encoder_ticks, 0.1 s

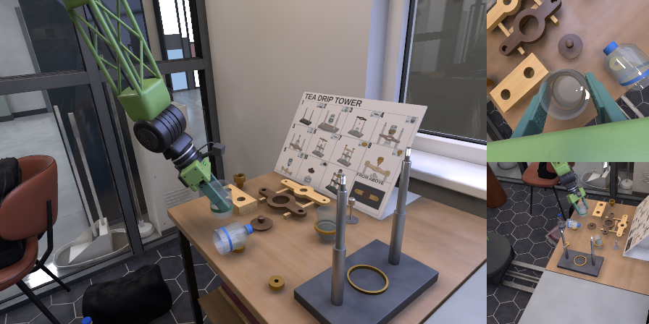R joints -15 56 105 -103 21 -37, 930 146 73, 45 -24 -86, -47 -88 0, 57. Torso joints 736. Base. Camera 625 -454 445, 49 79 -37, 83 -55 -8
1876,2687,3247,880,2289,1622,57,736,0,0,2048

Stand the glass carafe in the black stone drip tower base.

1902,2661,3238,1002,2296,1523,47,736,0,0,2048
